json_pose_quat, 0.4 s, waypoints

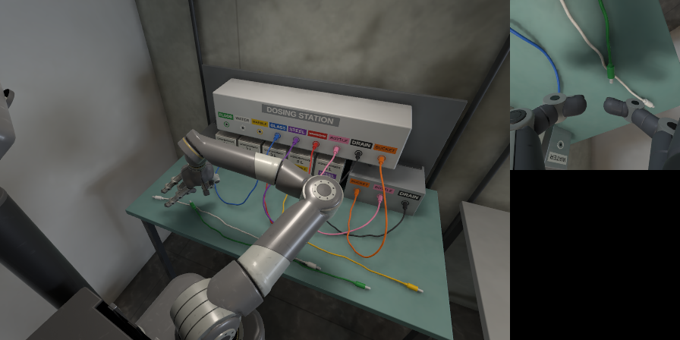R 440 357 934, 17 28 -94, -81 59 4, 20, tips 0 -23 158, 30 124 157, 0 21 160, -30 124 157. Base. Camera -73 -213 1648, 65 40 -65, 50 -86 -2
{"arm": {"position": [0.440, 0.357, 0.934], "rotation": [0.141, -0.443, 0.881, 0.091], "gripper": 0.020, "thumb": [0.000, -0.023, 0.158], "index": [0.030, 0.124, 0.157], "middle": [0.000, 0.021, 0.160], "ring": [-0.030, 0.124, 0.157]}, "base": [0.000, 0.000, 0.000]}

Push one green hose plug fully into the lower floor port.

{"arm": {"position": [0.410, 0.380, 0.866], "rotation": [0.134, -0.487, 0.857, 0.102], "thumb": [0.000, -0.023, 0.159], "index": [0.030, 0.125, 0.157]}}
